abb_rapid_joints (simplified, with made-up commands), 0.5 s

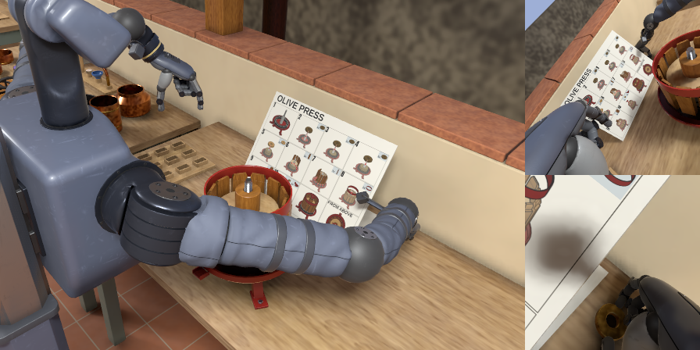R joints 69 37 -87 52 87 -32 4, 715 -291 -3, 1 12 -99, 98 19 3, 26, tips 16 18 107, 16 75 107, 6 44 66, -10 40 59, -21 40 54. L joints 95 67 -64 134 91 -80 35, 401 181 324, 0 0 -100, -82 57 0, 55, tips 15 1 125, 15 -94 126, 6 -44 74, -10 -40 66, -22 -40 59. Torso joints 624. Base. Camera -214 -695 833, 60 57 -56, 71 -70 4
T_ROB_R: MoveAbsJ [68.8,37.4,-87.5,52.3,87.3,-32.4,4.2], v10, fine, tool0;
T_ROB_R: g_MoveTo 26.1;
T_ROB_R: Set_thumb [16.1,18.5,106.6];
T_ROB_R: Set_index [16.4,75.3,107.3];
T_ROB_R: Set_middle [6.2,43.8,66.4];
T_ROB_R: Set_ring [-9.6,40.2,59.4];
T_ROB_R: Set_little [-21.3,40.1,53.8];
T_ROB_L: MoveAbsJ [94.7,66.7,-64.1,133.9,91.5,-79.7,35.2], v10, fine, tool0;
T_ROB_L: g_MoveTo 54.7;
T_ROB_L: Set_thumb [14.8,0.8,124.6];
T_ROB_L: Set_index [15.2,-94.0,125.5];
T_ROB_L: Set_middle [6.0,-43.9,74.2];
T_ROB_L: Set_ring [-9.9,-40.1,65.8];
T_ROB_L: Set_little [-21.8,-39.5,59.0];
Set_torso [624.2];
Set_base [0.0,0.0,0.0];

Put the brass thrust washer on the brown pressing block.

T_ROB_R: MoveAbsJ [77.6,49.9,-89.7,73.5,84.2,-39.5,12.0], v200, fine, tool0;
T_ROB_R: g_MoveTo 11.1;
T_ROB_R: Set_thumb [17.3,26.8,104.7];
T_ROB_R: Set_index [17.3,67.4,105.6];
T_ROB_R: Set_middle [6.3,45.0,64.0];
T_ROB_R: Set_ring [-10.2,41.9,57.7];
T_ROB_R: Set_little [-21.8,41.0,52.1];
T_ROB_L: g_MoveTo 54.8;
T_ROB_L: Set_thumb [14.7,0.6,124.6];
T_ROB_L: Set_index [15.2,-94.2,125.5];
T_ROB_L: Set_middle [6.1,-43.9,74.3];
T_ROB_L: Set_ring [-9.9,-40.4,65.7];
T_ROB_L: Set_little [-21.5,-39.5,59.1];
